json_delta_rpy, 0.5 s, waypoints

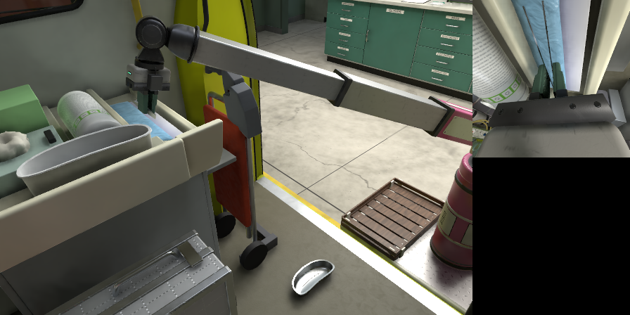R 442 1155 748, 0 31 -95, 0 -95 -31, 10. Camera -340 1416 1118, 68 -46 -57, -60 -80 -8

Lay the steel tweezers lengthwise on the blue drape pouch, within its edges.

{"arm": {"position": {"x": 4.4, "y": 17.7, "z": -11.4}, "rotation": {"roll": 0.1, "pitch": 0.2, "yaw": 0.0}, "grip": 0.00}}
